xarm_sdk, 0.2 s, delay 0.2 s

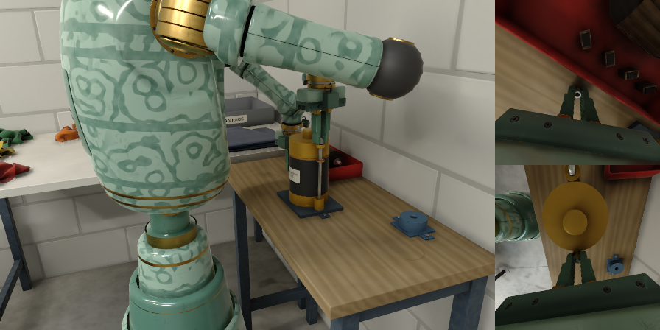R 373 -65 980, 0 -1 -100, 99 14 -1, 12. L 432 223 795, -1 0 -100, 32 -95 0, 12. Base. Camera -77 -857 1243, 29 89 -34, 94 -33 -4
right.set_servo_cartesian([373.1, -65.4, 979.9, -179.7, 0.5, 98.3])
right.set_gripper_position(94)
left.set_servo_cartesian([432.4, 223.3, 794.5, 179.9, 0.5, 18.5])
left.set_gripper_position(94)
base.move(0.0, 0.0, 0.0)

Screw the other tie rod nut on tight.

right.set_servo_cartesian([373.5, -65.2, 979.5, -179.7, 0.5, 115.8])
right.set_gripper_position(178)
left.set_servo_cartesian([432.4, 223.3, 794.5, 179.8, 0.5, 18.5])
left.set_gripper_position(0)
